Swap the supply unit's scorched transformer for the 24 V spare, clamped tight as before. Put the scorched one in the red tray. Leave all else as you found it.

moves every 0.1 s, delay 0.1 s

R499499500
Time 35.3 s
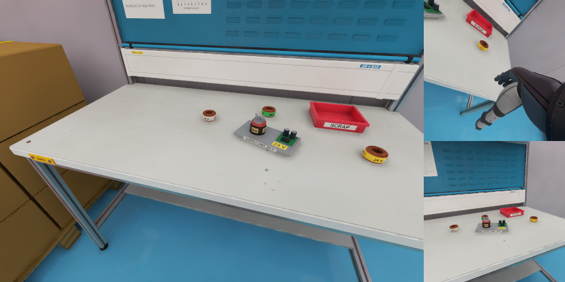C536 R609568284500600500558500581081t513490603i518589604m503590605r489590602l476588586e606528198 E536536

R499498500
R499494500e500495499
R499488500e500489499
R499482500e500482500
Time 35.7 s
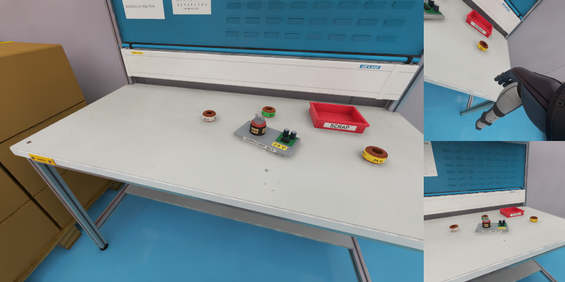C536 R609568284500600500558500581081t513490603i518589604m503590605r489590602l476588586e606528198 E536536

R499478500e500479500
R499473501e500476500
R499471501e500476500
R499472500e500476500
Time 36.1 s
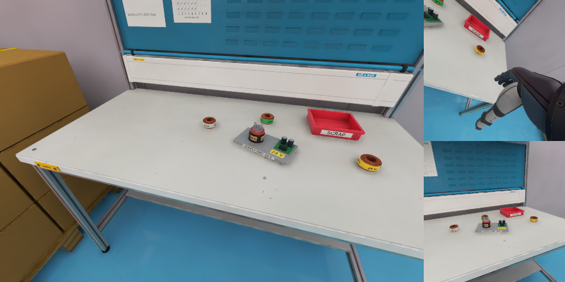C536 R609567284500600500558500581081t513490603i518589604m503590605r489590602l476588586e606528198 E536536

R499476500e500477499
R499477500e500477499
R499477500e500477499
R499477500e500478499
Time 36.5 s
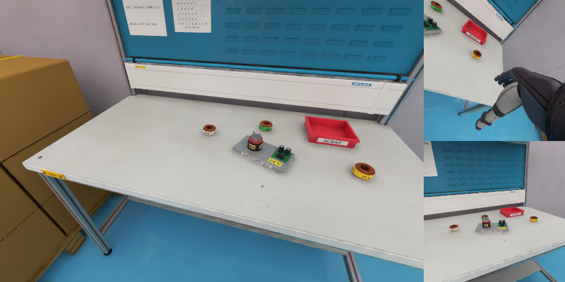C536 R609567284500600500558500581081t513490603i518589604m503590605r489590602l476588586e606528198 E536536

R499478500e500479499
R499479500e500479500
R498479501e500479500
R498478501e500479500
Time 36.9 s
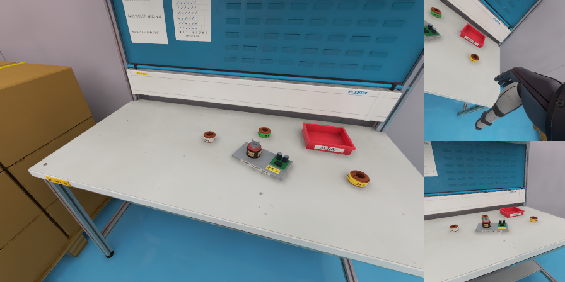C536 R609567284500600500558500581081t513490603i518589604m503590605r489590602l476588586e606527198 E536536

R499479500e501480499
R499477500e500478499
R499478500e500479499
R499479500e500480500
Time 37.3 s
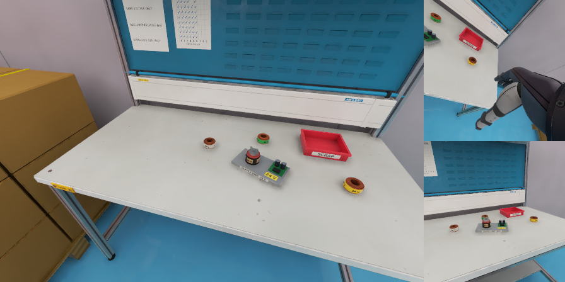C536 R609567284500600500558500581081t513490603i518589604m503590605r489590602l476588586e606527198 E536536

R499479500e501480499
R499479500e501478499
R499481501e501478499
R498487501e501484499
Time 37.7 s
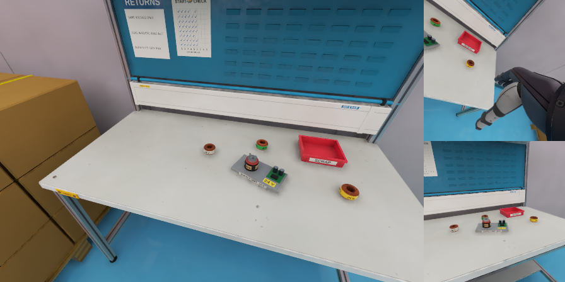C536 R609568284500600500558500581081t513490603i518589604m503590605r489590602l476588586e606528198 E536536

R499493500
hold
hold
hold
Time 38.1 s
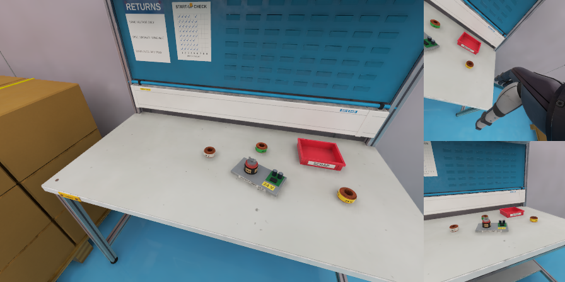C536 R609569284500600500558500581081t513490603i518589604m503590605r489590602l476588586e606528198 E536536

hold
B501500501
B503499508
B508497518
B514496530
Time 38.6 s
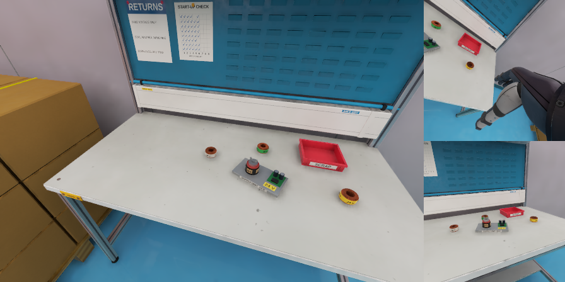C536 R609568284500600500558500581081t513490603i518589604m503590605r489590602l476588586e607528198 E536536

B519495540
B523494550
B527492559
B530492566
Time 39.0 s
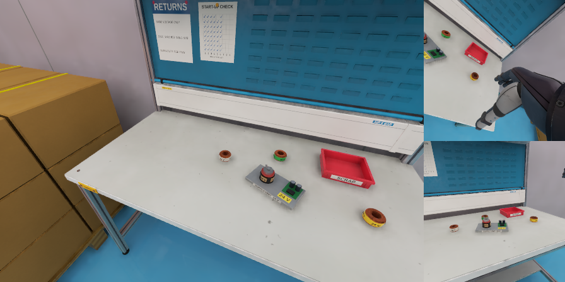C536 R609568284500600500558500581081t513490603i518589604m503590605r489590602l476588586e606528198 E536536

B533492571
R499500502 B534492574
B535491576
B535491577
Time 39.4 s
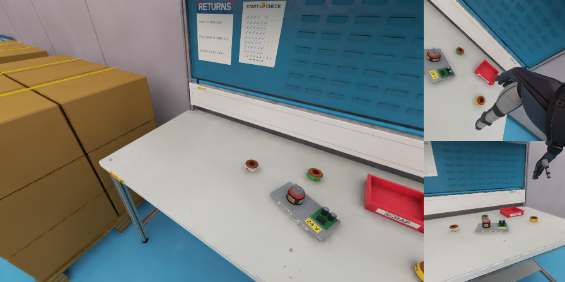C536 R609568284500600500558500581081t513490603i518589604m503590605r489590602l476588586e606528198 E536536

B534491575
B533492571
B531492566
B528493560
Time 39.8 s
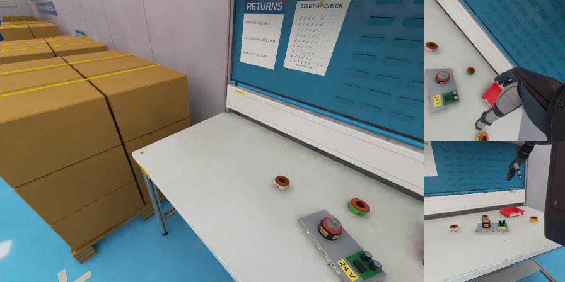C536 R609568284500600500558500581081t513490603i518589604m503590605r489590602l476588586e606528198 E536536

B523494552
B519495542
B515495532
B509497521
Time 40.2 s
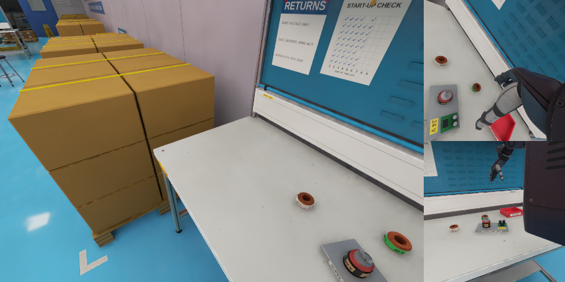C536 R609568284500600500558500581081t513490603i518589604m503590605r489590602l476588586e606528197 E536536

B504499510
hold
hold
hold
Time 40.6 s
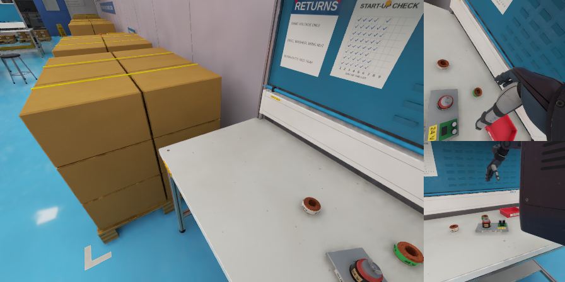C536 R609568284500600500558500581081t513490603i518589604m503590605r489590602l476588586e606528198 E536536

hold
hold
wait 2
E495501
E477504
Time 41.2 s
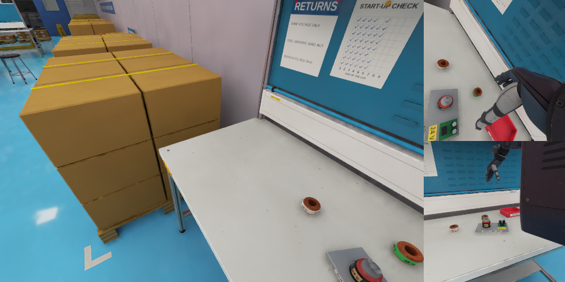C536 R609568284500600500558500581081t513490603i518589604m503590605r489590602l476588586e606528198 E536536

E447510
E414516
E385521
E365524
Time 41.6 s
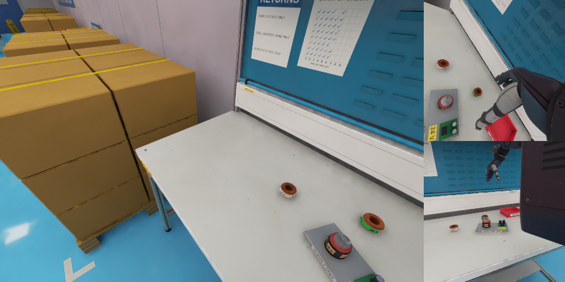C539 R592567309500600500537500593081t513490603i518589604m503590605r489590602l476588586e610527225 E522539

E356526
E362525
E380522
E409517
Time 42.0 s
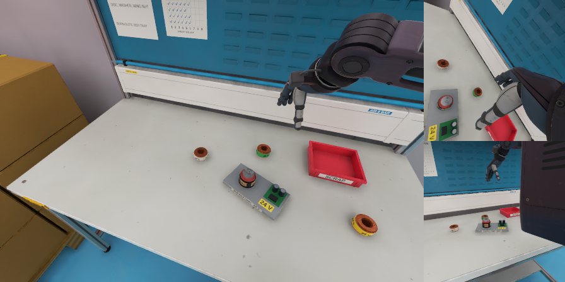C545 R530565348500600500477500597081t513490603i518589604m503590605r489590602l476588586e593525290 E487545

E444510
hold
hold
hold
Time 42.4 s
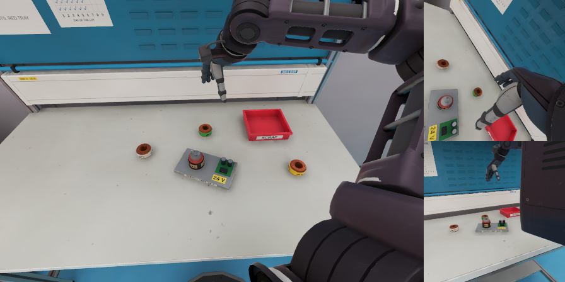C548 R499564353500600500453500588081t513490603i518589604m503590605r489590602l476588586e575524312 E472548

hold
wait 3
Rr500499500
Ri501500500r500485501l500495502
Ri502500500m501500500r501459492l503472506
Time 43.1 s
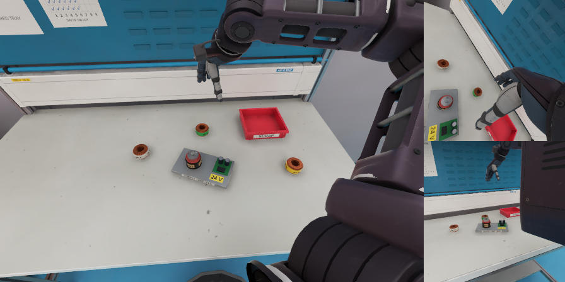C548 R499564353500600500453500588081t513490603i518589604m503590605r489586603l476587586e575524312 E472548

Rm502500500r502447467l506450491
Rr502462457l506452467
Rr501484466l501473462
Rl501494475
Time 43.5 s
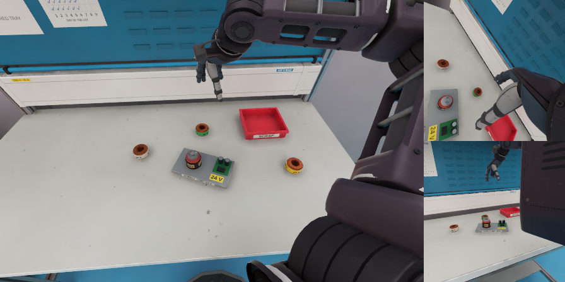C548 R499564353500600500453500588081t513490603i520589604m505590605r491534563l482531561e575524312 E472548

Rr500499494l501501490
R499501499t500504501i500495501m500495500r500500495l501501495
R497509498500502500500t500512501i500485501m500488500
R494520497500504500500t500511501m500488500
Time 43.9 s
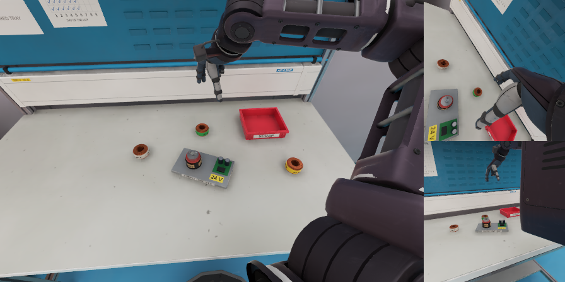C548 R498565353500600500454500589077t513494604i520582606m505584605r491533556l482533550e574524312 E472548

R490533495500507500500t500513500i500489500m500488500
R487542494500509500500t500511500i500489500m500488500
R485548493500510500500t500512500i500488500m500488500e480507515
R485549493500510500500t500513500i500489500m500488500e476507516
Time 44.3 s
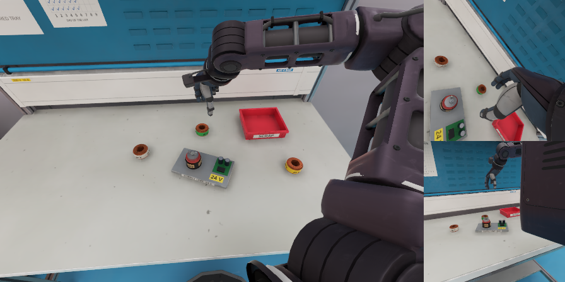C548 R494581351500600500464500593046t513509605i520567606m505569605r491533555l482533550e569527317 E472548

R485549494500510500500t500511500i500488500m500488500
R486549494500510500500t500510500i500489500m500488500
R486549494501511500500t500510500i500494500m500495500
R486546493501510500500t500503500i500496500m500495500e468518516
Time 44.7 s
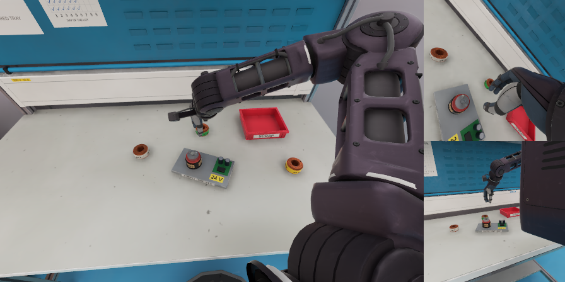C548 R488601349500600500478500597020t513522605i520554606m505556605r491533555l482533550e557533324 E472548

R489537494500508500500t500504500
R492526496500506500500t500506498i500495499m500495499
R496515497500504500500t500503500i500500499m500499500
R498508498t500501500i500501500
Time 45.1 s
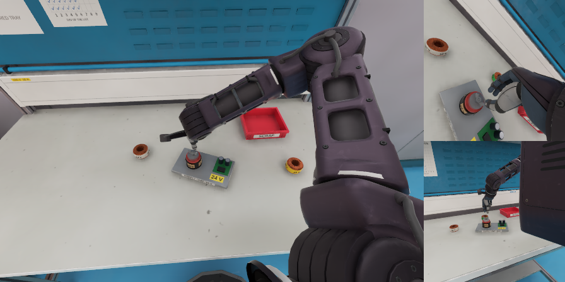C548 R485613347500600500487500599011t513527604i520550605m505552605r491533555l482533550e549538328 E472548

hold
R499500499
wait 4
R499499498
hold
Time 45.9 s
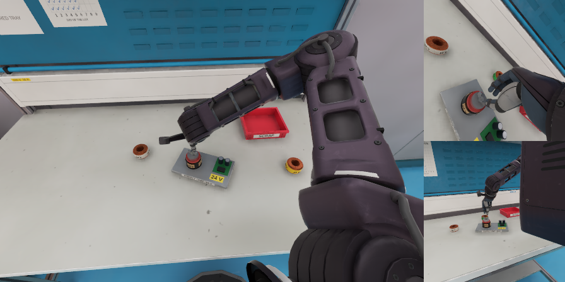C548 R485614347500600500487500599014t513526604i520553606m505553605r491533555l482533550e548538328 E472548

hold
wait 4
R499506499
R499513499
R500517499
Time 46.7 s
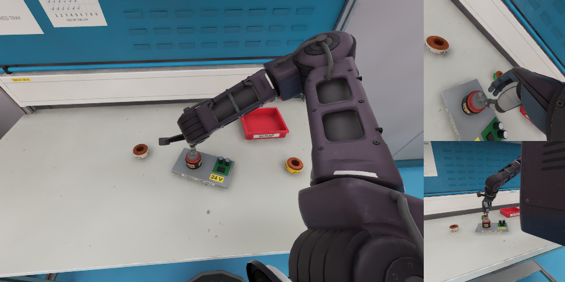C548 R485616347500600500487500599014t513526604i520553606m505553605r491533555l482533550e548540329 E472548

R500516499500498500500
R500510499500486500500
R499504499500474500500e527513496
R499500499500467501500e537520492
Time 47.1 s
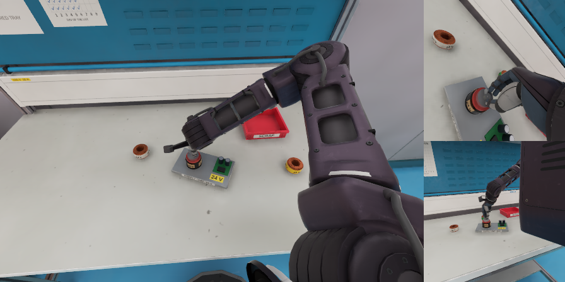C548 R485621347501600499470501595014t513526604i520553606m505553605r491533555l482533550e552544328 E472548

R500499500501465501500
R500499500501464500500e527507491
R499499500500464500500e519502493
R498500500500464500500t497501500i500498499e513501495
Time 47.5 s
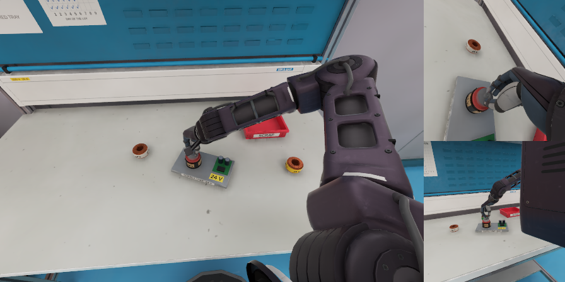C548 R484620347501600500429501570016t517525605i519555606m505553605r491533555l482533550e562548325 E472548

R498500499500466500500t494501500i501497499e510503496
R498500498500478500500t491502499i501496499
R499499498500490501500t489503499
R499499498t488503499i501496499
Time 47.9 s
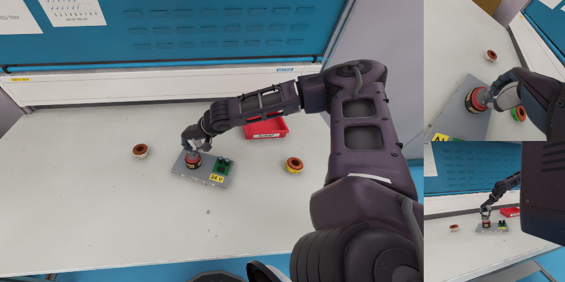C548 R484620347500600500411500545017t518524605i519554606m505553605r491533555l482533550e564548324 E472548

Rt488504499i502496499
Rt489504498i502496499
Ri501497499
hold
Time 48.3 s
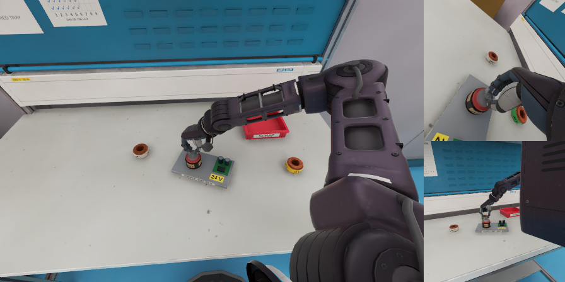C548 R484620347500600500410500544013t509527604i521551605m505553605r491533555l482533550e565548324 E472548

Rt497502499
Rt498501500
Rt499501500i499499500
R500499500501492499500t500501500e500502500
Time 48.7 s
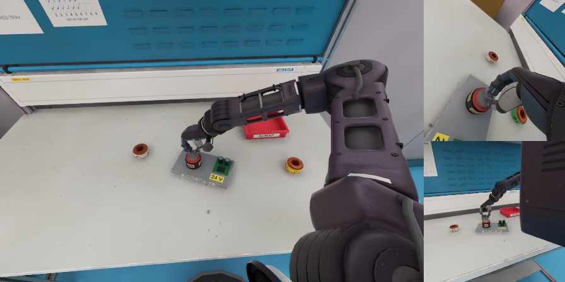C548 R484620347500600500410500544012t509527604i521551605m505553605r491533555l482533550e565548324 E472548

R500500499501483499500t501500500i499500501
R500500499500477500500e498502501
R499499500500476500500t501500500i499500500
R499499499500482500500
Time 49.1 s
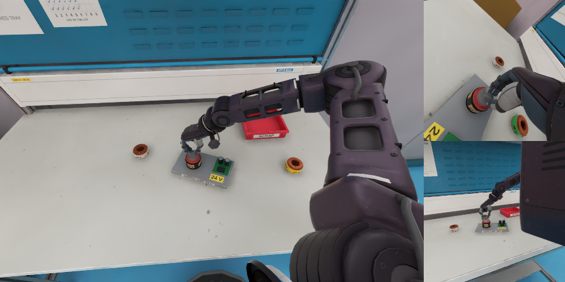C548 R484621347500600500402500519013t511527604i520553606m505553605r491533555l482533550e564550325 E472548

hold
Rt499500499
hold
hold
R493501499t500490500i500509499m500509500
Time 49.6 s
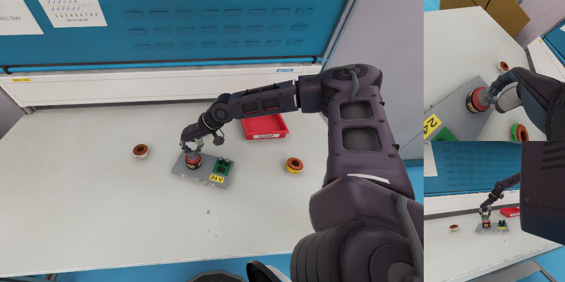C548 R484621347500600500401500512014t512526604i519553606m505553605r491533555l482533550e564550325 E472548

R488502499t500486500i501512499m500511500
R488501501t500486500
R493500504t500491500i500505501
R496500505i500501501
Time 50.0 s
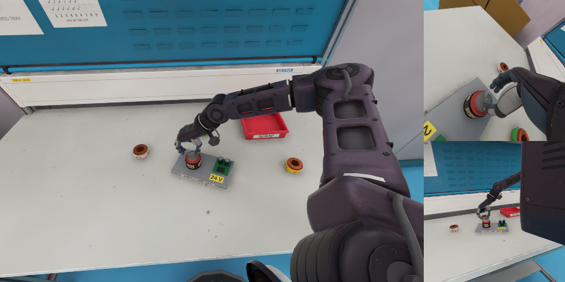C548 R480621348500600500401500512039t513512604i520564605m505563606r491533555l482533550e560551326 E472548

R496500505
R494500505t498501500i500499500
R493500504t497502500
R492500502t496504500
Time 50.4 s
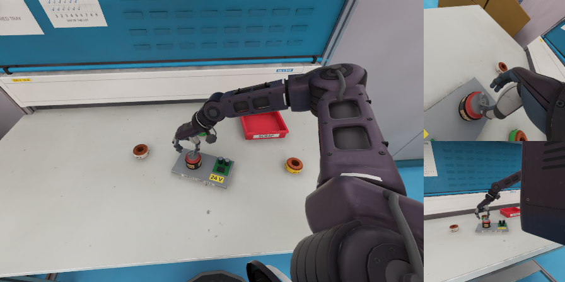C548 R479621350501600500401501512043t515508604i520564606m505564606r491533555l482533550e558551327 E472548

R491499500t496506500
R491499499t496507500
R491499498t497509500
R491500496500499501500t498510500
